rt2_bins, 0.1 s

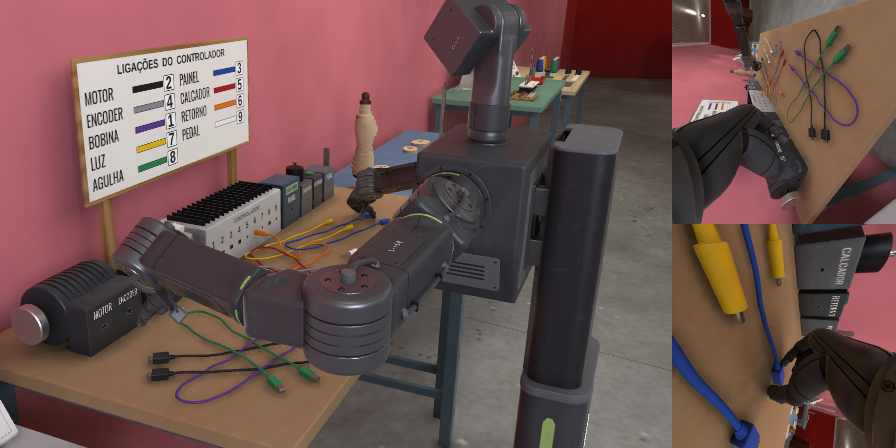R 505 -667 11, -21 -68 -71, 95 -31 2, 18, tips 12 18 104, 13 61 105, 5 37 62, -8 34 56, -18 33 50. L 450 369 168, 57 -5 -82, 8 100 0, 17, tips 13 -18 105, 13 -60 106, 6 -36 62, -8 -33 56, -18 -33 50. Base. Camera -175 1148 652, 37 -87 -33, -92 -40 2

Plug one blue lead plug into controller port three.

0 128 128 128 128 128 128 219 128 129 128 128 127 128 128 128 128 128 128 128 128 128 128 128 128 128 128 128 128 199 128 128 128 128 128 128 128 128 128 128 128 128 128 128 128 128 128 128
